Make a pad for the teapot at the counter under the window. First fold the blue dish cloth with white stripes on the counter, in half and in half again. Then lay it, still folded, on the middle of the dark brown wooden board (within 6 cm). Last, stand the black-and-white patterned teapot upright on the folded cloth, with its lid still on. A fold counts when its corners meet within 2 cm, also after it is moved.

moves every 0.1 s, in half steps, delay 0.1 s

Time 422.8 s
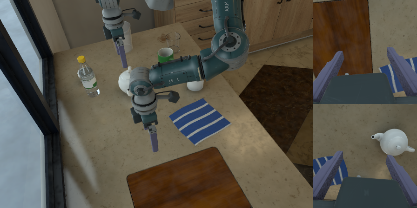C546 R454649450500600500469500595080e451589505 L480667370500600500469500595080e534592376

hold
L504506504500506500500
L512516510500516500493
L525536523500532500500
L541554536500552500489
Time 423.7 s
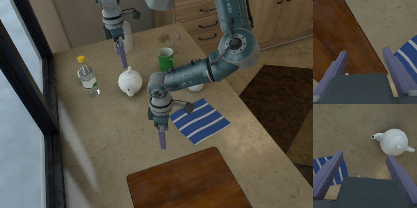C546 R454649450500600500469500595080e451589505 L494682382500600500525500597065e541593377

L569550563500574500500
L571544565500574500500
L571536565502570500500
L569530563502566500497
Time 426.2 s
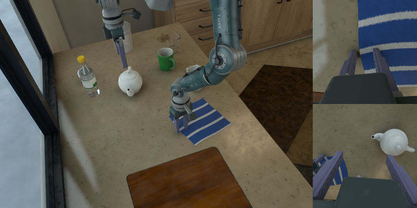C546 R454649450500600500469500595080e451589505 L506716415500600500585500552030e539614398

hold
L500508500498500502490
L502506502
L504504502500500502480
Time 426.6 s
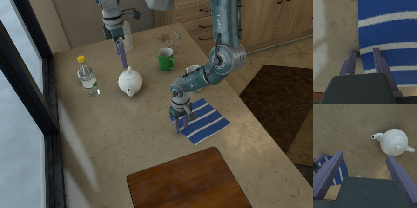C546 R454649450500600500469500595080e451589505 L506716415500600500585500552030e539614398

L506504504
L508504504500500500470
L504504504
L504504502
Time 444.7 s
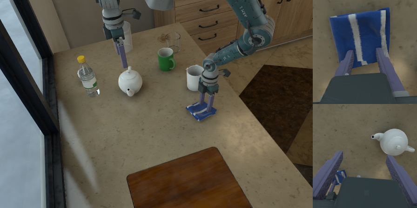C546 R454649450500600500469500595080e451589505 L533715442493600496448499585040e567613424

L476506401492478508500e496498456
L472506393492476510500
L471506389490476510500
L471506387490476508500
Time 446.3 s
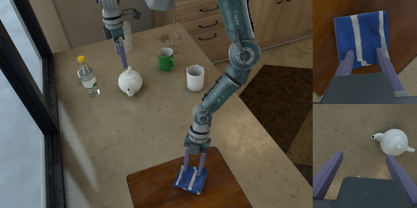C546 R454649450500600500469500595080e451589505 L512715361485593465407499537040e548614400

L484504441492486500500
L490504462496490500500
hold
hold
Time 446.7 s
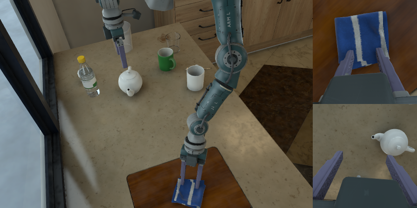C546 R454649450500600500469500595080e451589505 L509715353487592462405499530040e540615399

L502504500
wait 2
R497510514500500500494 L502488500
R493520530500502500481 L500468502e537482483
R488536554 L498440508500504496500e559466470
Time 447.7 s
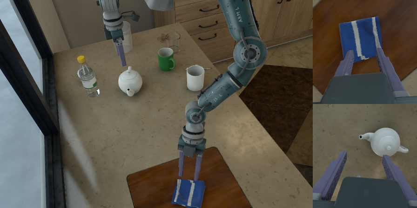C546 R450659465500600500472500596057e451594523 L507698357489593464408504539040e554604390

R476564593500504500465 L462450601515554477504
R476564595500506500500 L457466610517560477500
R474564595502506500473 L453474612519562477500
R476562591 L453480614521564479500
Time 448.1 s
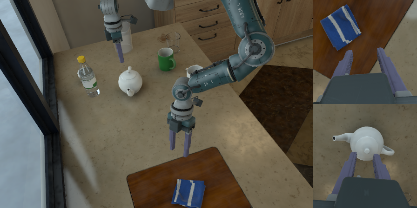C546 R446672483500600499475501597021e454597538 L500688377492597476429511569044e551602386

R476560587500504500484e518498551 L453482614521564483503
R481548571 L455482612521564485500
R486534549 L458482606520560489500
R493518524 L465486585518548491500
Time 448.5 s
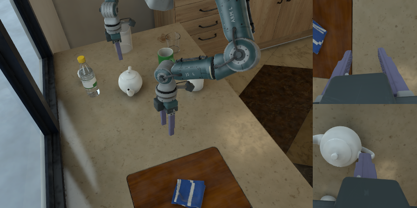C546 R442682499501600500477501597000e457596546 L491685399497600492465507594047e541607389

R498508510 L476490559512534494500
L487496531508518496500
L495498514504508500500
hold
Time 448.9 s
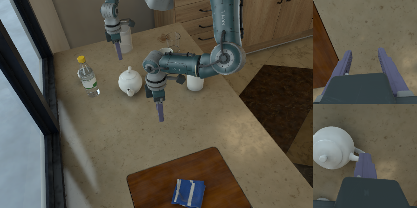C546 R441684501500600500477501597000e458596547 L487683409500600500486500599047e537609390

hold
hold
R500512500
R500528500
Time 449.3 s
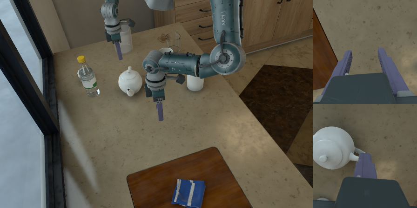C546 R441684501500600500477500597000e458597546 L487683409500600500486500599047e537609390

R500552500
R500568502
R502582502
R502582502
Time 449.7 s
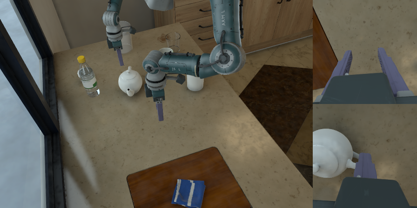C546 R441697501501600500477500597000e460603541 L487683409500600500486500599047e537609390

R504578500
R510568502
R526544503
R540520506
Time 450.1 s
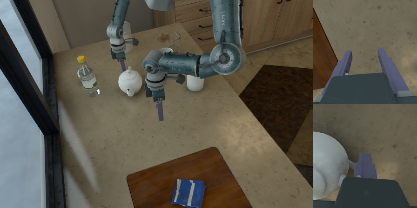C546 R444710501501600500477501597000e464609533 L487683409500600500486500599047e537609390

R554504504
R562500503e509500528
R566500497
R563500489
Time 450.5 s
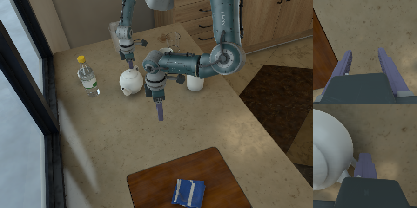C546 R455710502500600500477500597000e467610538 L487683409500600500486500599047e537609390

R561500480
R561500472
R556500464
R550500458
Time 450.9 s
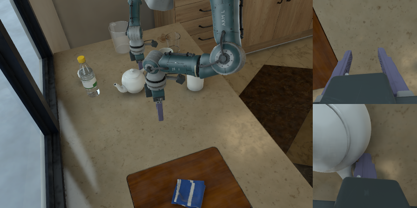C546 R466710497500600500477500597000e470612537 L487683409500600500486500599047e537609390

R544500452
R538500448 L500500502
R530500445 L497500518500502502500
R522498449 L492500540500502506500
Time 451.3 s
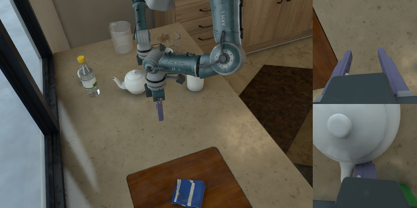C546 R474710487500600500477500597000e473616531 L486683410499600500486500599047e537610390

R513484471 L489500574500506512500
R506464492e486490509 L484500601499508516500
R502432506e473480531 L481500619501508520500
R500408508e468472541 L479500623501508522500
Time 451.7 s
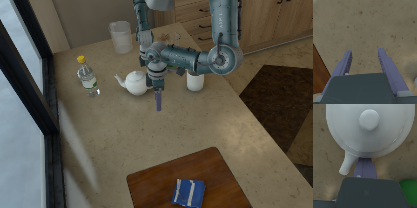C546 R476704484500600500477500597000e472614531 L484683428490599500491499600047e536615399

R495396516e468468549 L481500621499508520500
R485400533e470462555 L481498623499510520500
R469424563e475454571 L481498623499510520500
R458450586e485446583 L483498621499510520500
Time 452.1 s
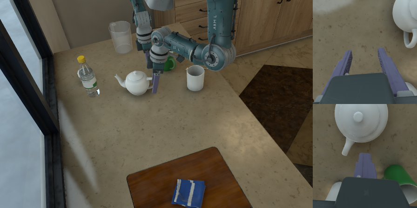C546 R473685490500600499477501597000e466607542 L480683452476597500497499600047e535621413

R452472602e494440590 L481498619499508520500
R448482604e502438586 L482498609499508518500
R446486606e509436578 L487498584499506514500
R446486606e515434573 L492498556500504510500
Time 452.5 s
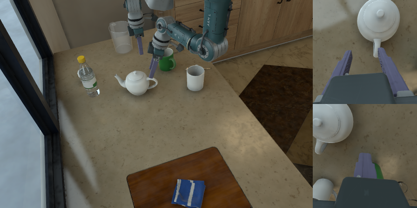C546 R463680510500600500477501597000e466595559 L477682473465594501502500600047e532624428

R450486604e520436561 L497500528500502506500
R452488594
R463490575
R476494549
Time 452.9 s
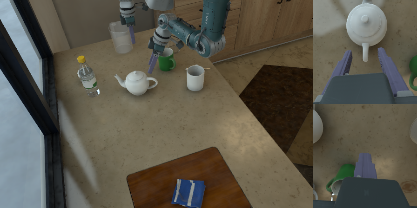C546 R454678528501600499477501597000e470584569 L476682477462593501503500600047e532623431

R489498524
R496500508
R498500500
hold
R500500500
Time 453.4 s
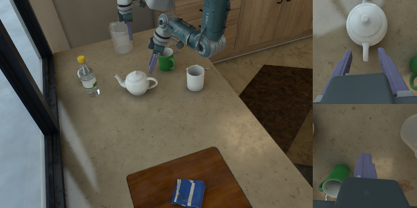C546 R453678531500600500477501597000e470583571 L476682477462593501503500600047e532623431

L502506500500504500500
L508516498500514500500
L510536498500518500500
L502562498500516500500
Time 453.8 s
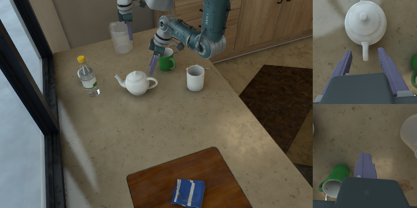C546 R453678531500600500477500597000e470583571 L477686476463593504510500599047e532623429

L492578502500510500500
L486582503
L486574503
L488558502
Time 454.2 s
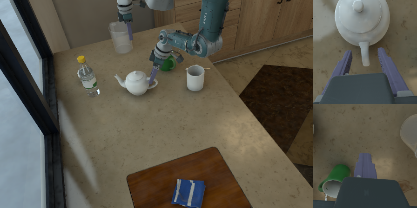C546 R453678531500600500477500597000e470583571 L475701477463593505515500599047e528623433

L490540500
L494526500
L496514502
hold
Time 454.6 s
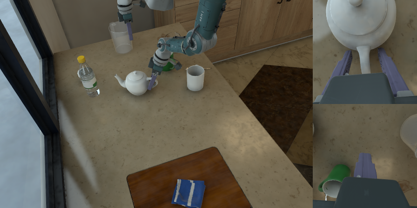C546 R453678531500600500477500597000e470583571 L474707477463593505515500599047e525622436

L500502500
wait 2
L500500500500500500460
L500500500500500500460
L500500500500500500460
hold
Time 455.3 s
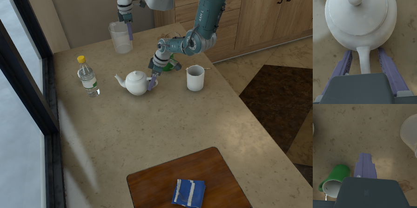C546 R453678531500600500477500597000e470583571 L474707477463593505515500599040e525622436

L500500500500500500460
hold
hold
L498498500
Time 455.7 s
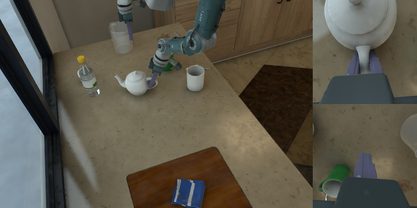C546 R453678531500600500477500597000e470583571 L474708477463593506515500599014e525622436

hold
L498490500
L498480500
L498464502e505502478
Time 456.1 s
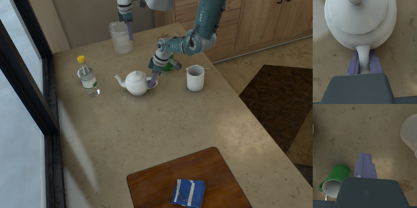C546 R453678531500600500477500597000e470583571 L474706477464593505515500599014e525623435

L498454502e509504474
L498452500
L500462500
L500476500
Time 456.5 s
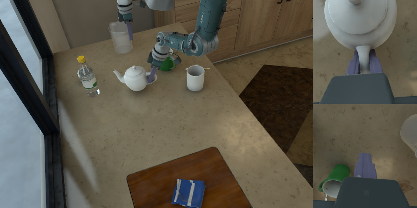C546 R453678531500600500477500597000e470583571 L474698477464593505515500599014e527623431

hold
hold
hold
L496496502
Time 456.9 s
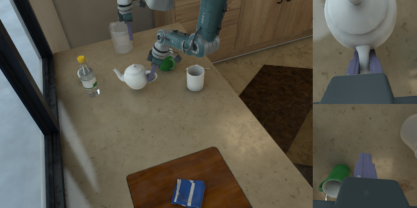C546 R453678531500600500477500597000e470583571 L474697477464593505515500599014e527623431

L498496500
L500496494
L505496482500498504500
L511496464500494504500
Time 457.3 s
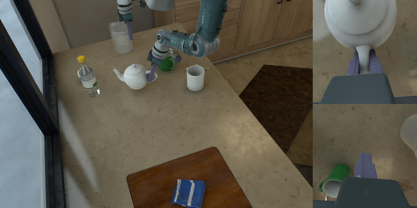C546 R453678531500600500477500597000e470583571 L475697476464593505514500599014e527623430

L518496447500490504500
L527498427500488502500
L532498411500486502500
L536496401500484502500
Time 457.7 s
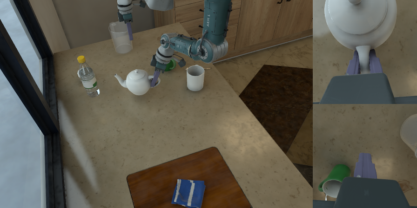C546 R453678531500600500477501597000e470583571 L479697463463593503507500600014e534623420

L538496397500482502500e545480424
L538496395500482502500
L538496395500484502500
L538496395500484502500
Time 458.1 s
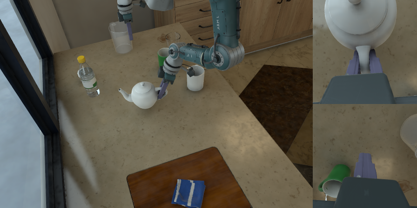C546 R453678531500600500477501597000e470583571 L487697442463593499495500600014e543618406

L538496395500482504500
L536496397498482504500
L540496396498482502500
L538496395498484502500
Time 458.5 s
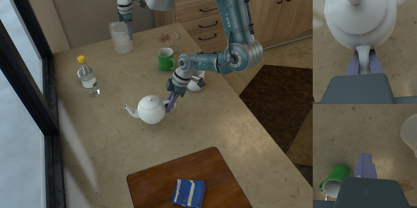C546 R453678531500600500477501597000e470583571 L495697422464593494484500599014e550610394

L538496393498482502500
L538496395498482504500e516448457
L538496395498482504500e512448460
L538494395498484504500e511450464
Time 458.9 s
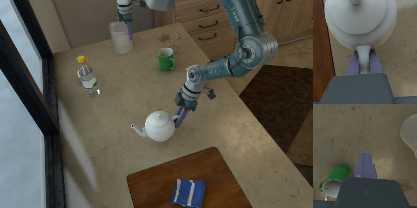C546 R453678531500600500477500597000e470582571 L502696402464593490472500596014e554599385

L538494395498484502500e511456472
L540494394498482502500e511460476
L538496393498482502500e509466482
L538496395498482502500e507472486
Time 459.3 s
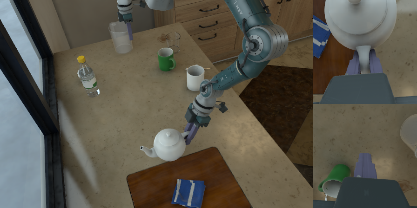C546 R453678531500600500477500597000e470583571 L510696382466593486461500592014e555591380

L538494395498484502500e508480492
L538494395498484502500
L536500399498484502500
L525514423496486504500
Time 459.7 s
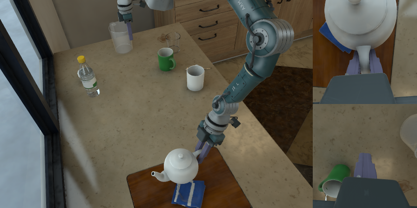C546 R453678531500600500477500597000e470583571 L518696362468593482451500587014e556588379

L516530451496490504500
L505538480
L498538490
L496530498
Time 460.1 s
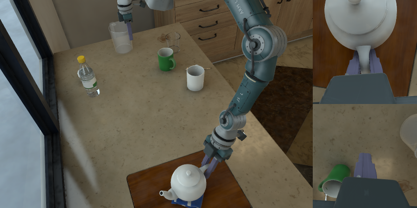C546 R453678531500600500477500597000e470583571 L520703355468593480448500585014e554595382

L496522500
L498512500
L496506498
hold
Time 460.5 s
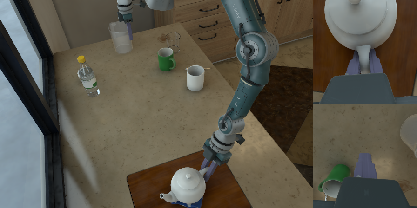C546 R453678531500600500477500597000e470583571 L520706356468593480448500585014e552600385

L496498498500500502500
hold
hold
hold
